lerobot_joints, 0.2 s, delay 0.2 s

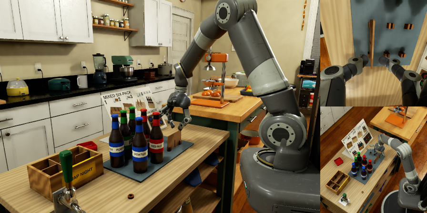R joints 21 21 -30 109 3 56 -52, 436 -367 125, 11 -4 -99, 92 -38 12, 21, tips 0 -23 176, 30 124 157, 0 21 178, -30 124 157. Torso joints 670. Base. Camera 279 697 475, 22 -95 -23, -98 -22 -1
{"j1.pos": 20.6, "j2.pos": 21.0, "j3.pos": -29.8, "j4.pos": 109.1, "j5.pos": 3.2, "j6.pos": 56.0, "j7.pos": -52.5, "grip.pos": 14, "thumb_x.pos": 0.0, "thumb_y.pos": -22.9, "thumb_z.pos": 175.9, "index_x.pos": 30.3, "index_y.pos": 124.5, "index_z.pos": 157.2, "middle_x.pos": 0.0, "middle_y.pos": 21.2, "middle_z.pos": 178.1, "ring_x.pos": -30.3, "ring_y.pos": 124.5, "ring_z.pos": 157.2, "t1.pos": 669.9, "forward.pos": 0.0, "left.pos": 0.0, "turn_left.pos": 0.0}

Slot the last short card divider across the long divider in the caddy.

{"j1.pos": 21.6, "j2.pos": 23.1, "j3.pos": -28.7, "j4.pos": 110.3, "j5.pos": 6.1, "j6.pos": 52.3, "j7.pos": -53.0, "grip.pos": 7, "thumb_x.pos": 0.0, "thumb_y.pos": -18.4, "thumb_z.pos": 175.9, "index_x.pos": 30.3, "index_y.pos": 124.2, "index_z.pos": 157.4, "middle_x.pos": 0.0, "middle_y.pos": 16.7, "middle_z.pos": 178.1, "ring_x.pos": -30.3, "ring_y.pos": 124.2, "ring_z.pos": 157.4, "t1.pos": 669.9, "forward.pos": 0.1, "left.pos": 0.0, "turn_left.pos": 0.0}
